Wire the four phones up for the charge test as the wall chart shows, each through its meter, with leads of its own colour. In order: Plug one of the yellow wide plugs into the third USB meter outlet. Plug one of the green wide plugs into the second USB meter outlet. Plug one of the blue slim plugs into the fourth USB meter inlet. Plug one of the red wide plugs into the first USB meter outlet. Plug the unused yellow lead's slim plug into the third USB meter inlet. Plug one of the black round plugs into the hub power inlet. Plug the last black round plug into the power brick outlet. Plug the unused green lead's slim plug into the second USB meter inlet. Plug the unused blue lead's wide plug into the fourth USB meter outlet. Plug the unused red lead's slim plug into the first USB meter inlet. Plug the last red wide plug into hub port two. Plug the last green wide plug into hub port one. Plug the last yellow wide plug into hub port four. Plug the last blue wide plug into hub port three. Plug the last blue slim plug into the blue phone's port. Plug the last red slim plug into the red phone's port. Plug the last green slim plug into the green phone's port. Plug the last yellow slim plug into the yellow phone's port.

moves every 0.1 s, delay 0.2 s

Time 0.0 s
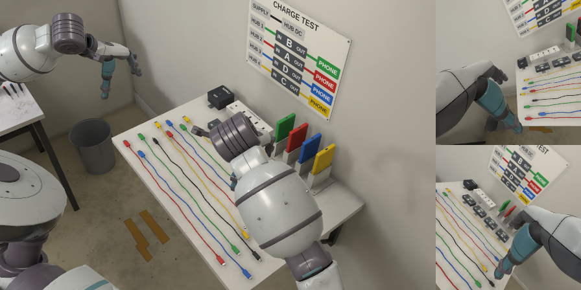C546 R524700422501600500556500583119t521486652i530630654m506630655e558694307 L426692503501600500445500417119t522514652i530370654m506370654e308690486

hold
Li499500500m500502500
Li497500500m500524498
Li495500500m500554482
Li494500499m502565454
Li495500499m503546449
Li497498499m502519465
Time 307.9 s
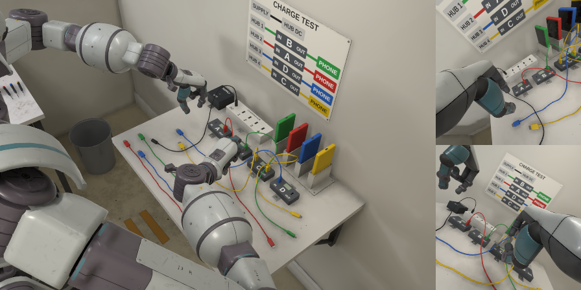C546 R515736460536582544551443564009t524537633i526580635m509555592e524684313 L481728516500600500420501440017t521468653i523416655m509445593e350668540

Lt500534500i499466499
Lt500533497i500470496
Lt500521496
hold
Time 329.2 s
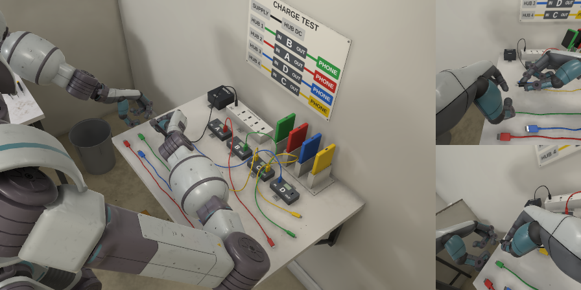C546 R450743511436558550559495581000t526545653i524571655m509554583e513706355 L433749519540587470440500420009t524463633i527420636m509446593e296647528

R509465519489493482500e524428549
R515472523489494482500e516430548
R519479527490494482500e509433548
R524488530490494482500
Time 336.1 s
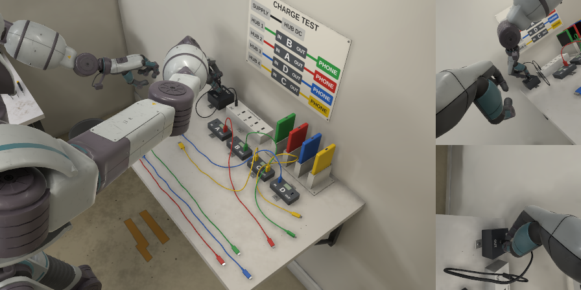C546 R504749568551583480515514598000t523546653i524572655m509555583e471668444 L437736565553582522424558470009t524463633i527420636m509446593e295645528

Rt503516495m500501497
hold
hold
hold
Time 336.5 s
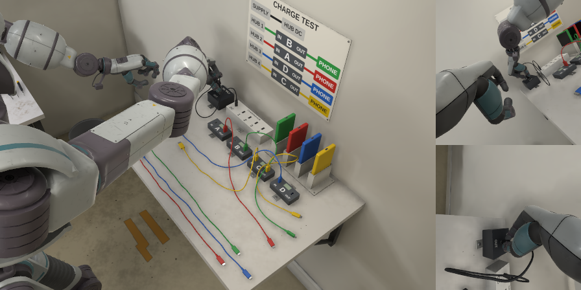C546 R504749568552583480515514598000t523547653i524572655m509555579e471669444 L437736565553582522424558470009t524463633i527420636m509446593e295645528

R502505498499498501500t504519493i504477491
R501506497499496501500t504520493
R501507496499496500500
R501508496500497500500t504521492
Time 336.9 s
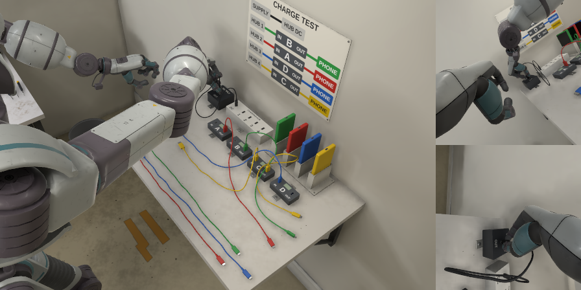C546 R504750568552584482512514598000t524546653i524572655m509556578e473669443 L437736565553582522424558470009t524463633i527420636m509446593e295645528

R501509497
hold
R502510498
R502509498t500521492
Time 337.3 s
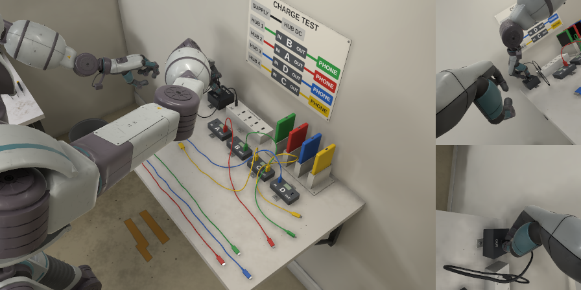C546 R504750568553584484509513599000t524547653i524572655m509556578e475669441 L437736565553582522424558470009t524463633i527420636m509446593e295645528

hold
hold
hold
hold
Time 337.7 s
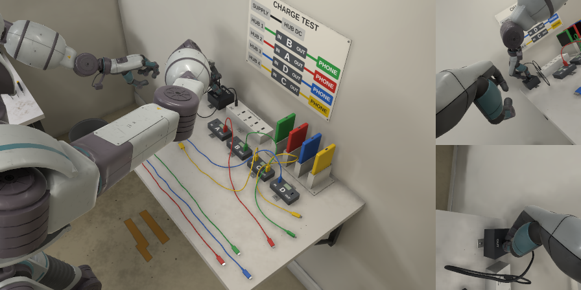C546 R504751568553584484509513599000t522547653i524572655m509556578e474670441 L437736565553582522424558470009t524463633i527420636m509446593e295645528

hold
R501505499t501510497i502488496
R501503499t501500500i500499500
Rt500499500i500501500
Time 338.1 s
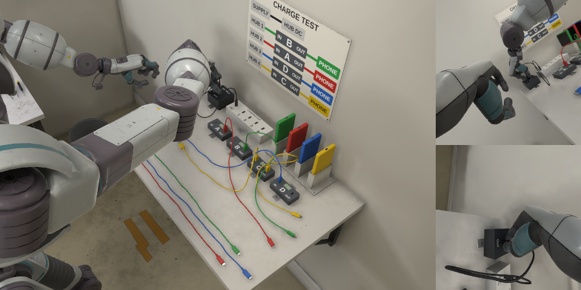C546 R504751568553584484509513599000t522547653i524573655m509556578e474670441 L437736565553582522424558470009t524463633i527420636m509446593e295645528

hold
R501501500499500500500t500499500
Ri500500499
Rt500495499i499504499m500500501
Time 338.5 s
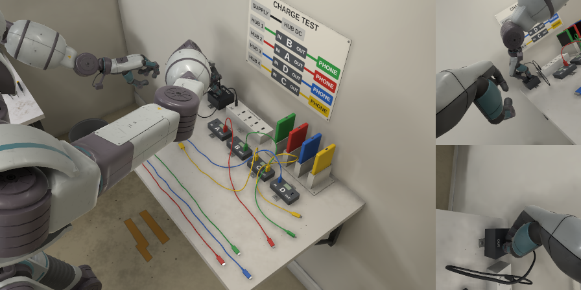C546 R504752568552584483510514599000t522545653i524575656m509556578e474670442 L437736565553582522424558470009t524463633i527420636m509446593e295645528

Rt500490500i499508499m500500502
R499500500t500488500i499510499m500499509
R499499500t499492501i499506500m500499506
R495492501m500499508
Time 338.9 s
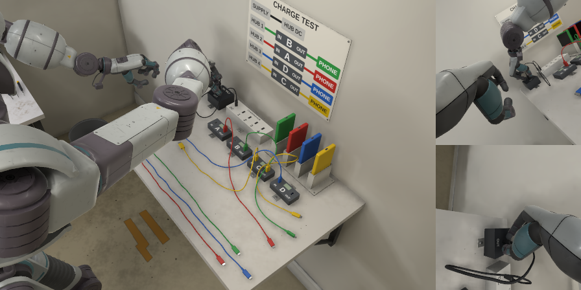C546 R504751568552583483510514598013t522536653i523582654m509555582e474670442 L437736565553582522424558470009t524463633i527420636m509446593e295645528

R489483503i500499500m500500507
R481470505i500499500
R475461504
R470459499500501501500e513481499
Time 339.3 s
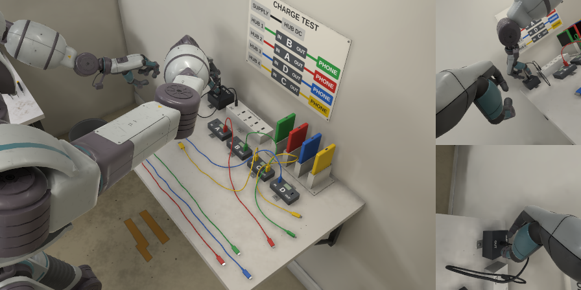C546 R500744569552584483509514599017t521532654i523584655m509554592e476667442 L437736565553582522424558470009t524463633i527420636m509446593e295645528

R469463495501504502500
R474475491503509505500
R480486488506514507500
R483495485507517508500
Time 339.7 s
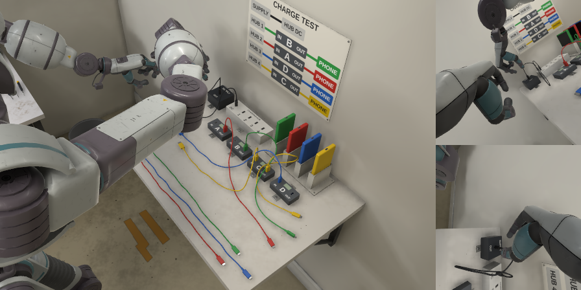C546 R488729568549585483514512598017t521532654i523584655m509554592e481661441 L437736565553582522424558470009t524463633i527420636m509446593e295645528

R482498484507517509500
R482499483507517509500
R481500482507517508500e510510490
R481500481507517508500e509511489
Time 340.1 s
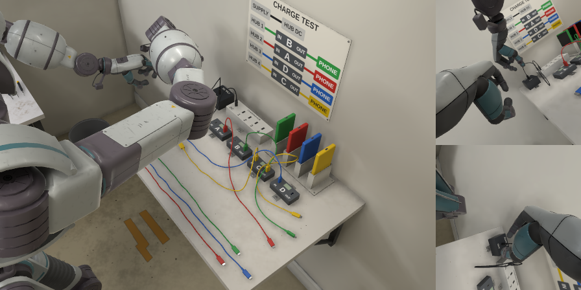C546 R481728562536592483533505594017t521532654i523584655m509554592e485664437 L437736565553582522424558470009t524463633i527420636m509446593e295645528

R481501481507517508500e507513489
R482500482507517508500e506515489
R481501482507517508500e507508491
R481502481507517509500e509503491
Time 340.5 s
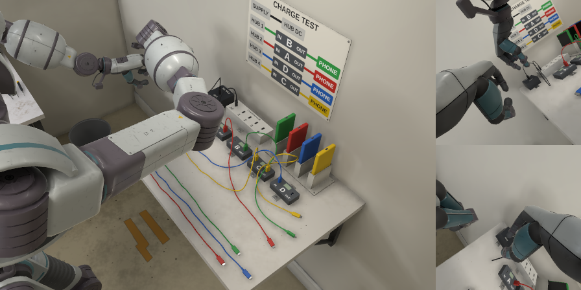C546 R473727555521597487555499584017t521532654i523584655m509554592e489669432 L437736565553582522424558470009t524463633i527420636m509446593e295645528

R482499481507517508500e507504491
R481501480507516509500e503513490
R482502482507515508500e504511491
R489501489504510505500e503503496
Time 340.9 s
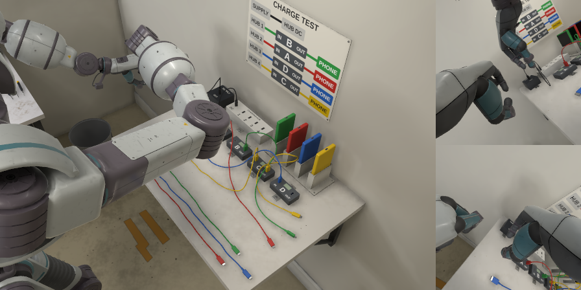C546 R464728547507600495573498568017t521532654i523584655m509554592e493672428 L437736565553582522424558470009t524463633i527420636m509446593e295645528

hold
hold
R500500501
hold
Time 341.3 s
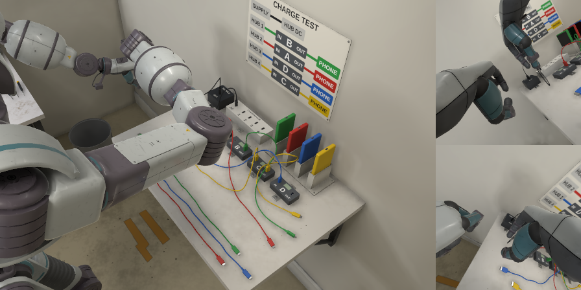C546 R460728543501600500580499559017t521532654i523584655m509554592e494675426 L437736565553582522424558470009t524463633i527420636m509446593e295645528

hold
Rt500499500i500502501
Rt500490502i499513503
Rt500473502i499527502
Rt500462499i499537497
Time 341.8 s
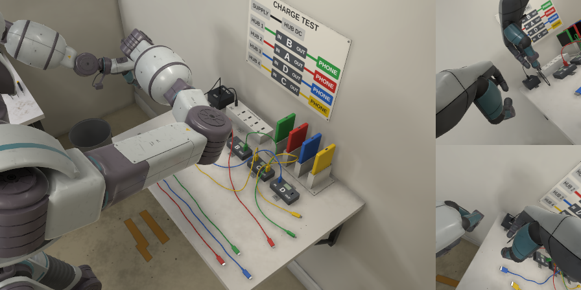C546 R460728543501600499580500560019t521531654i523586656m509554592e494674426 L437736565553582522424558470009t524463633i527420636m509446593e295645528

Rt501469497i500530495
Rt500480496
Rt500491498
hold
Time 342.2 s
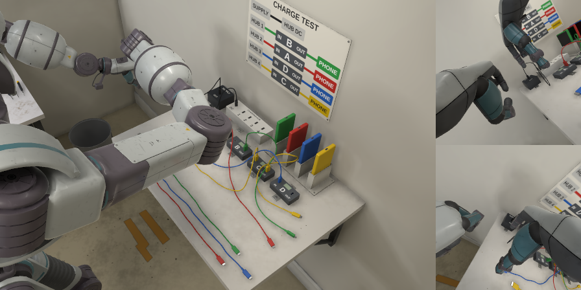C546 R460728544501600499580500560078t521492653i521626654m509555592e494674426 L437736565553582522424558470009t524463633i527420636m509446593e295645528

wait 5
Lt500504505i498495506
Lt500517516i496480517
Lt499534519i495462517
Lt501542512i498463509
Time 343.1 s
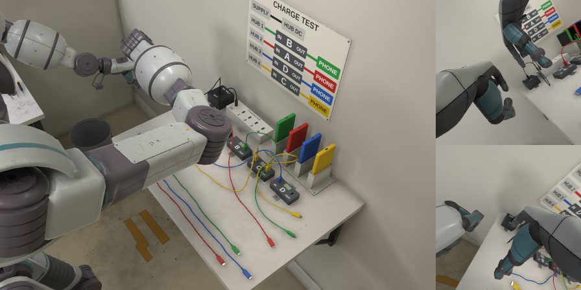C546 R460728544501600499580500560085t521486652i522629653m509555592e494674426 L437736565553582522424558470014t524465637i525416641m509446593e295645528

Lt499532503i500474499
Lt497517499
hold
hold
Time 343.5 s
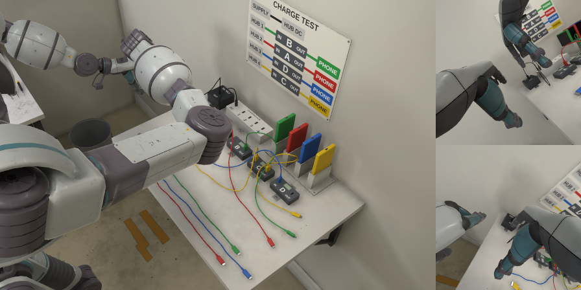C546 R460728544501600499580500560085t521486652i522629653m509555592e494674426 L437736565553582522424558470080t524511653i522374654m509446593e295645528

hold
hold
hold
R507500482t500505501i500493502 L507492484496500500500t500496501i499501500
R514501464t500509502i500489502 L515484468491501500500t500492501i499505500
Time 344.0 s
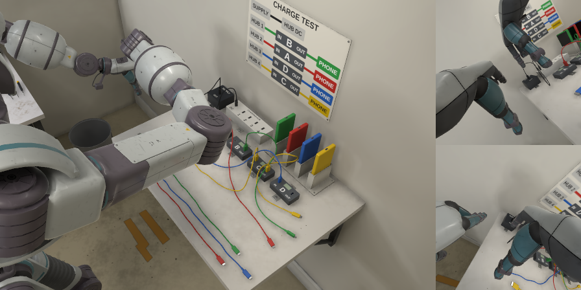C546 R460728544501600499580500560085t521486652i522629653m509555592e494674426 L437736565553582522424558470083t521513652i522375654m509446593e295645528

R521501450t500511501i500487501e535507461 L521482454488501501500t500490501i499507500
R522500447t500511500i500489500e535505458 L523486449488501501500t500489501i500507499
R522501445t500510500i500490500e534504455 L524493447487501501500i500506499
R521502446t500510500i500490500e531505454 L523498448487501501500i500506499
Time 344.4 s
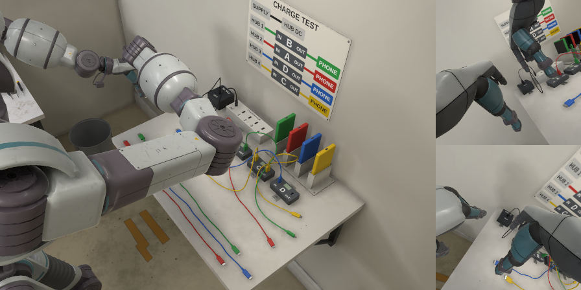C546 R465728532501600500580499560070t522495654i522617655m509555592e502677417 L442732554553584514424554464072t521506653i521382656m509446593e295644528

R521502447499501500500t500510500i500490495e529503453 L524500448487501500500t500497499i500508500e517513507
R521502446t500510495i501490488e526502452 L523501447487501500500t500493500i500510500
R522502446t501510488i502491484e525500450 L524499447487501500500t500490500i500510500
R522502445t502509484i503492486e523499448 L524501447487500501500t500491500i500510500
